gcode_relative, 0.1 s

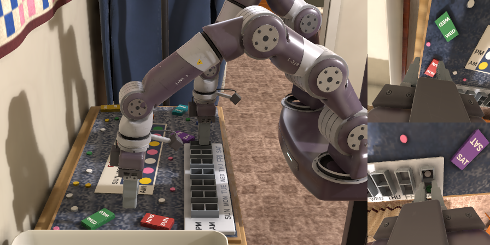R 364 -101 838, 0 0 -100, 10 -100 0, 15. L 541 268 890, 9 1 -100, 0 -100 -1, 40. Base. Camera 430 1117 1466, 0 -90 -43, -100 0 0

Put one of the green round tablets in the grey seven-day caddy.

T1 G91 G1 X0.1 Y1.0 Z0.0 A0.0 B0.0 C0.0 S13.1
